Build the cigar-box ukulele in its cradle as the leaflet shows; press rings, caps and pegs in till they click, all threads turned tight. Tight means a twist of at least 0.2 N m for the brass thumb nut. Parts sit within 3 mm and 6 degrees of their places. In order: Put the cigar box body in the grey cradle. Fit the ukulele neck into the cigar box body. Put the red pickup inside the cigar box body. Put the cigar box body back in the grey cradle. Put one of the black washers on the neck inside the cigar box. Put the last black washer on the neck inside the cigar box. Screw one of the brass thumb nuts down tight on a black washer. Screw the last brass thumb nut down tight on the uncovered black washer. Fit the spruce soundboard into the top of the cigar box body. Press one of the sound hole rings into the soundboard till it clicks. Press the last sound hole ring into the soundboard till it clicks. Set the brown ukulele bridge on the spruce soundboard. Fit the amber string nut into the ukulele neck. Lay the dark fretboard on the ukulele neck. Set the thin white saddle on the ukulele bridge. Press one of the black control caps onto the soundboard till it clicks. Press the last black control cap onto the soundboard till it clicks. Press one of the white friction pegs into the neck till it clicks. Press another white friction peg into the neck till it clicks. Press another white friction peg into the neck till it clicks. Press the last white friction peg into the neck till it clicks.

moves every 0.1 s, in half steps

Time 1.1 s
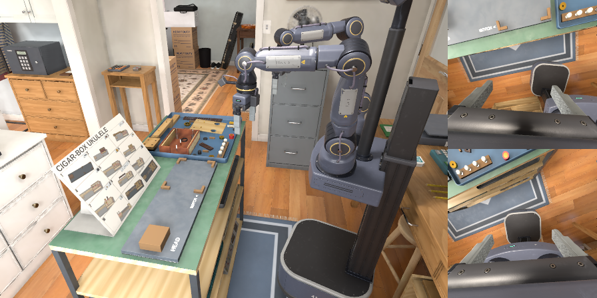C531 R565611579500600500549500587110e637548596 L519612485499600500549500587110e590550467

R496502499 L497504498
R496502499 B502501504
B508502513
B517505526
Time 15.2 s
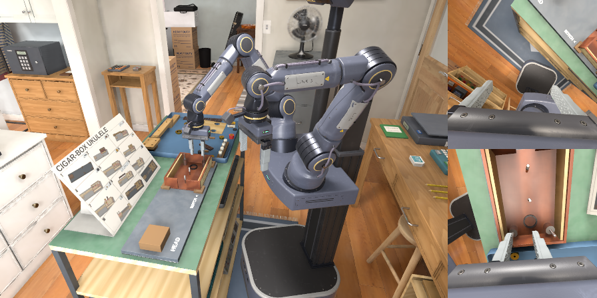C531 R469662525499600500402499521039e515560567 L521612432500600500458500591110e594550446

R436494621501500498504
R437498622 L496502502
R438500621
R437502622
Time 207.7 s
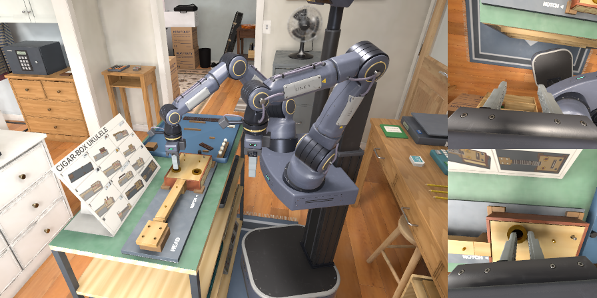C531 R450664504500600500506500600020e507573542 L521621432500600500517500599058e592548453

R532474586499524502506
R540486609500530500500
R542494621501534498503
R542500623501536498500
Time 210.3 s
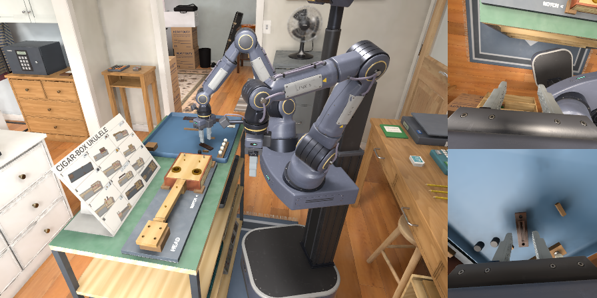C531 R476674574499600500569501572037e521556576 L521621432500600500517500599058e592548453

R497522500
R498542499501500498500
R498548499
R497542500
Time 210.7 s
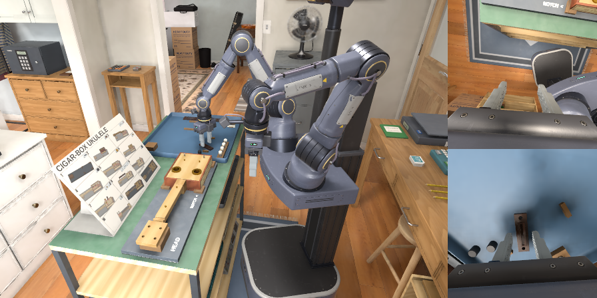C531 R476681574500600500569500572037e515560574 L521621432500600500517500599058e592548453

R496524502
R496510502
hold
R499504502500500500463
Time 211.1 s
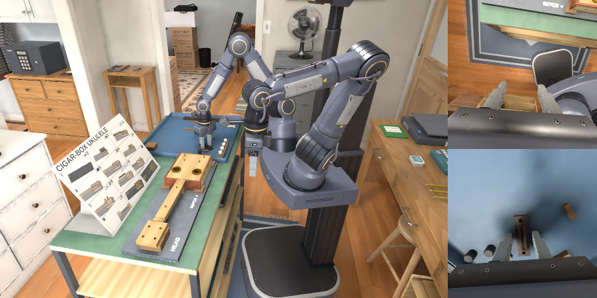C531 R476683574500600500569500572037e514560574 L522621432500600500517500599058e592548453

hold
R496506502
hold
hold
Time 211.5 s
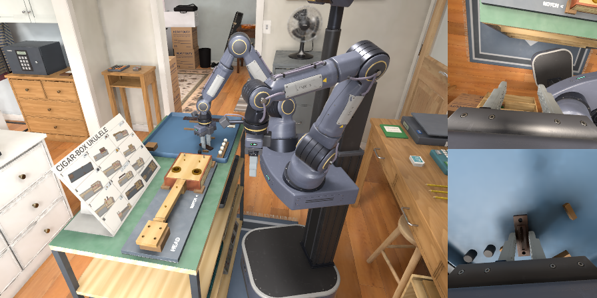C531 R476683574500600500569500572023e514560574 L522621432500600500517500599058e592548453

hold
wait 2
R496488502
R496466499
R494442491500496500500
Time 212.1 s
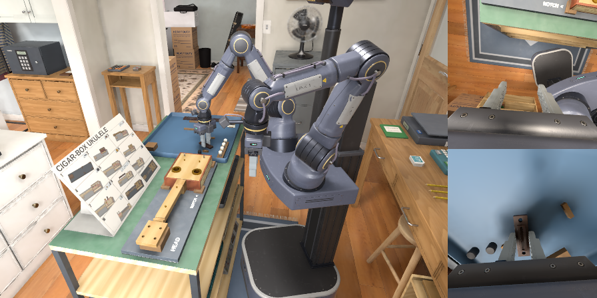C531 R476679573500600500570500572023e517558574 L521621432500600500517500599058e592548453

R492426477500492500500
R486420451501486498500
R479428426500478497500
R474448405500472497500
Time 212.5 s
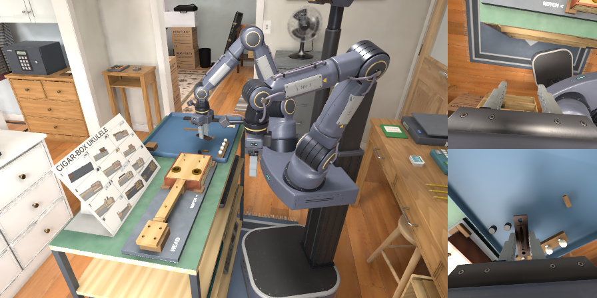C531 R474663563500600500562500579023e527553573 L522621432500600500517500599058e592548453

R471470396500470500500
R471488389500468500500
R473500390498468499500
R474506395498470499500
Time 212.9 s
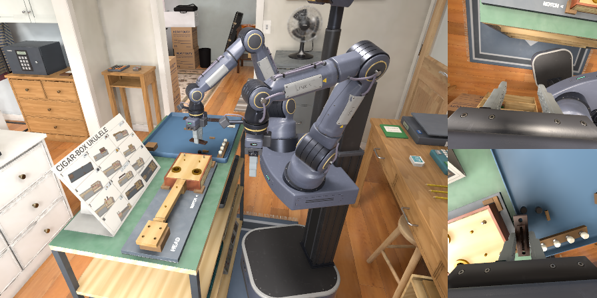C531 R469658541501600501543499590023e524554564 L521621432500600500517500599058e592548453

R473508397497470500500
R476512409497474500500
R479516419497476500500
R485522442500484500500
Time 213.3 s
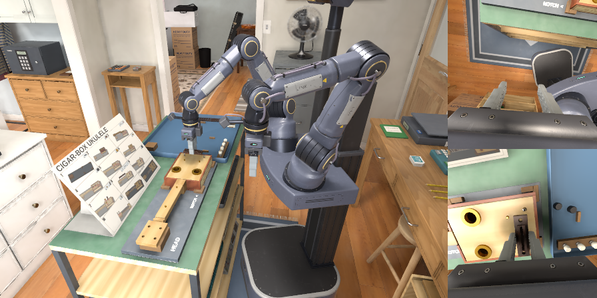C531 R465660521501600500524500597023e518559554 L521621432500600500517500599058e593548453

R490524469500490500500
R494518488
hold
hold
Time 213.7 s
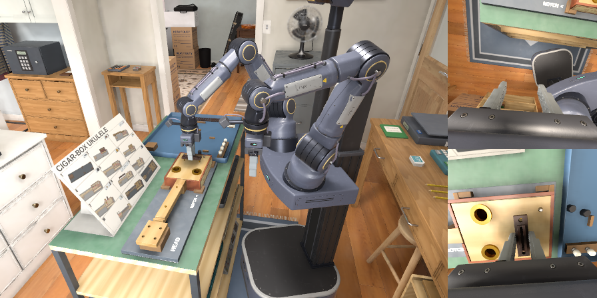C531 R464663516500600500520500598023e516561551 L522621432500600500517500599058e593548453

R498504503
hold
R498506503
R498510503
R496512502
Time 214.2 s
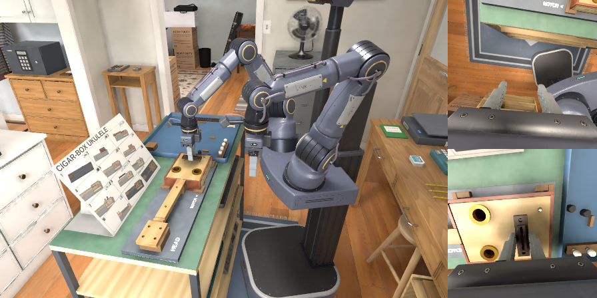C531 R464664517500600500520500598023e516562551 L522621432500600500517500599058e593548453

R497512500500502500500
R497510500
R499508502
R496508502
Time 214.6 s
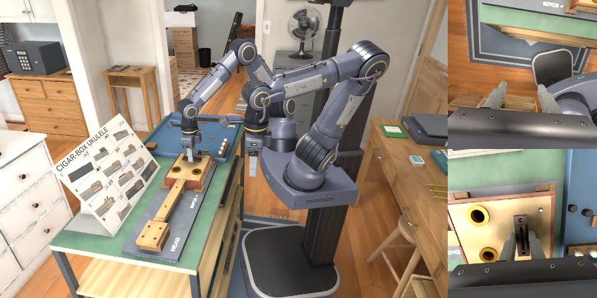C531 R465665517500600500521500598023e516562550 L521621432500600500517500599058e593548453

R496510502
R496510502
R499512502
R499510502
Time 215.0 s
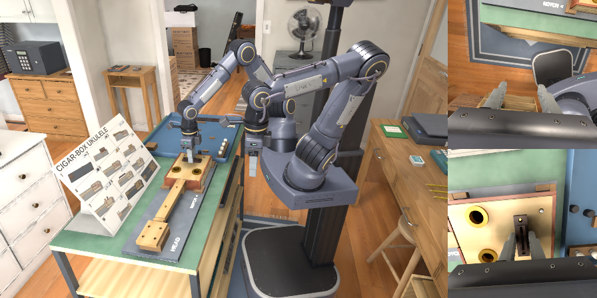C531 R464667517500600500521500598023e515562550 L521621432500600500517500599058e593548453

R496510502
R496508502
R498504503
L495502504
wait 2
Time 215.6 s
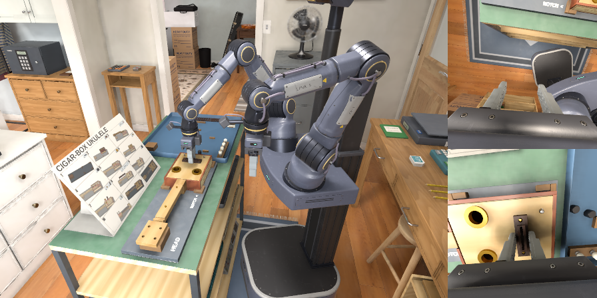C531 R464667517500600500521500598023e515563550 L521621432500600500517500599058e593548453

hold
hold
R498504503500500500510
hold
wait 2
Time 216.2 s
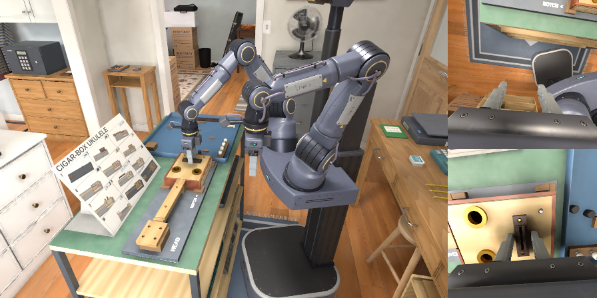C531 R464667517500600500521500598033e515562550 L521621432500600500517500599058e593548453

R497502500
R496488499
R497472500
R497452500
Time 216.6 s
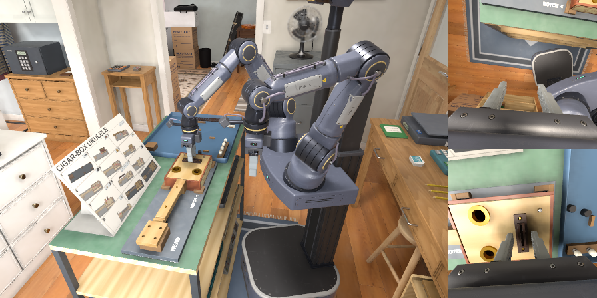C531 R465663517500600500521500598033e516561551 L521621432500600500517500599058e593548453

R497438500
R496440502
R496456502
R497478500
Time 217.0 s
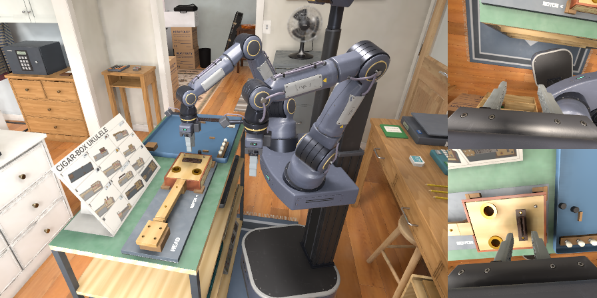C531 R464651517500600500521500598033e521558554 L522621432500600500517500599058e593548453

hold
hold
hold
B501502500
B504512500
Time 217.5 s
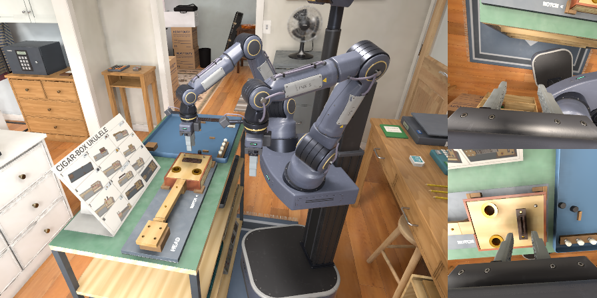C531 R464651516500600500521500598033e521557554 L521621432500600500517500599058e592548453

B509527500
B515541501
B518549501
B519553501
